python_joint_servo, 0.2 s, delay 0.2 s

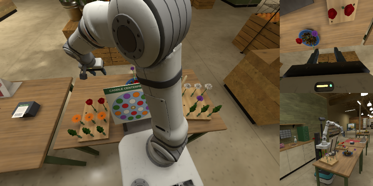R joints -37 13 108 -23 49 63, 504 255 390, 34 -12 -93, 21 98 -5, 52. Torso joints 608. Base. Head -14 54. Camera -6 133 830, 57 -14 -81, -24 -97 0
arm.servo_j([-0.651, 0.232, 1.885, -0.406, 0.863, 1.100])
arm.gripper.move(0.052)
torso.move(0.608)
base.move(0.000, 0.000, 0.000)
head.move(-0.239, 0.940)

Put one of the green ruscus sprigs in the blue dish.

arm.servo_j([-0.878, 0.144, 2.048, -0.480, 0.869, 1.441])
